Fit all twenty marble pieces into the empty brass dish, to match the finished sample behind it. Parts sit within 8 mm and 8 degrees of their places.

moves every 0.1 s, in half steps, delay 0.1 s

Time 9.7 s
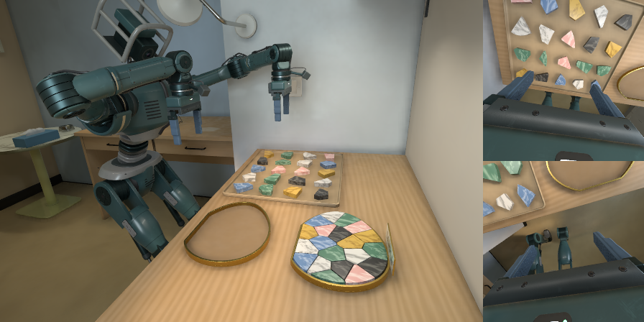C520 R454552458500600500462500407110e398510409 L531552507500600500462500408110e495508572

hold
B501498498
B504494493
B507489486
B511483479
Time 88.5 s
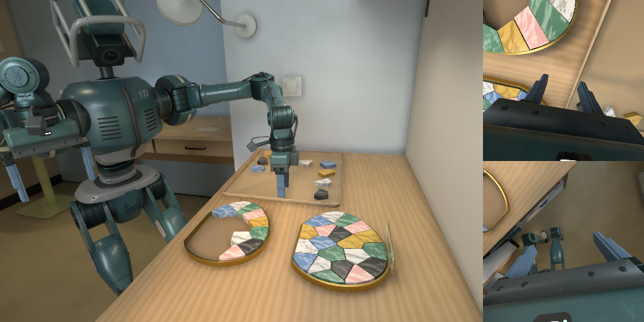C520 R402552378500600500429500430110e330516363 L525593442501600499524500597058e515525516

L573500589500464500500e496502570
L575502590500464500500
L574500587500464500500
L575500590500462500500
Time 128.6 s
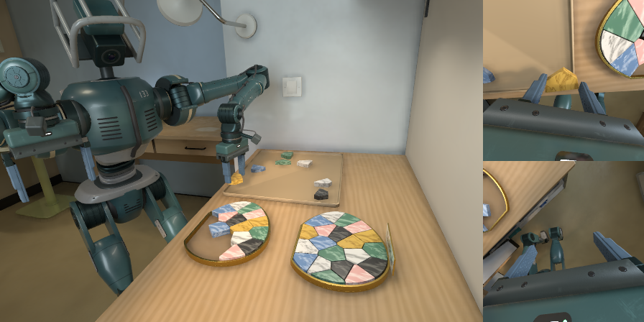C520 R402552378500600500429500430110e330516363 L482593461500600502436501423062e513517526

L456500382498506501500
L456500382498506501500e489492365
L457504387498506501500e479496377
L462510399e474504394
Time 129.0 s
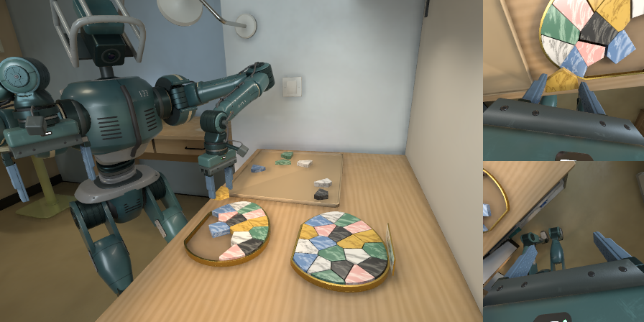C520 R402552378500600500429500430110e330515363 L472593436499600501433501426062e511515496

L469516417498504499500
L479518439
L487516460498502501500
L494512479
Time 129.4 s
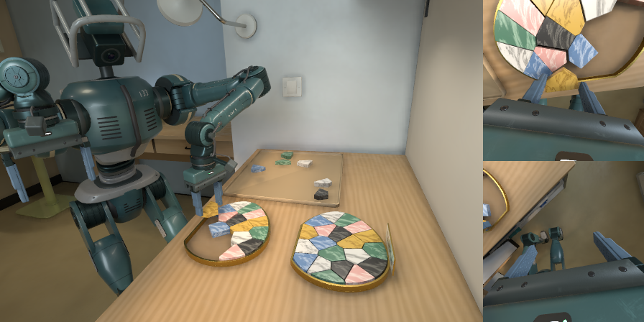C520 R402552378500600500429500430110e330515363 L467597423499600501431500427062e507518482

L499506491
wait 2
L500500500
hold
L502504501
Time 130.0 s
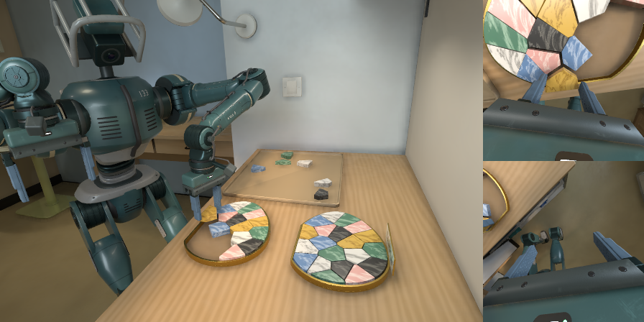C520 R402552378500600500429500430110e330515363 L466598421499600500431500427062e506519481

L502508501499500498500
L502512501
L500512500
L500512500
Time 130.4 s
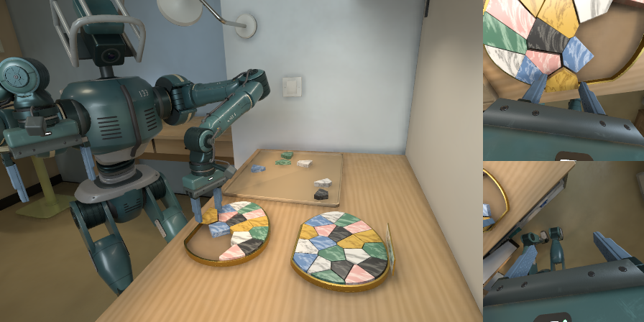C520 R402552378500600500429500430110e330515363 L467600422500600500431500427062e506520481

L499512502
L499508502
L499504502500500500510
L500502500500500500506
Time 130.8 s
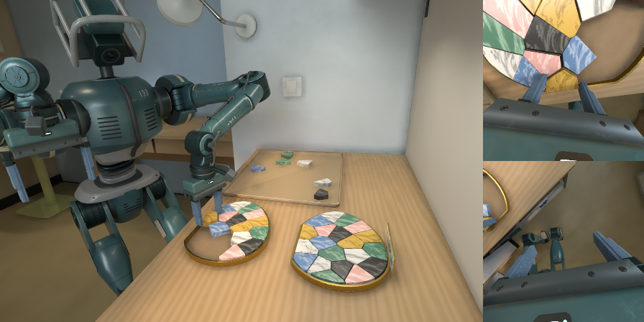C520 R402552378500600500429500430110e330515363 L467602422500600500431500427067e506521481

L500500500
hold
hold
hold
L500486500
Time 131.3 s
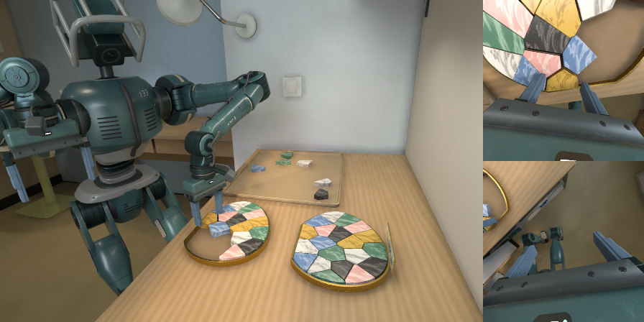C520 R402552378500600500429500430110e330515363 L467602422500600500431500427068e506521481

L501470502500500500496
L511462512500504500500
L523462526502510501496e512474537
L540472546502520501500e520482558
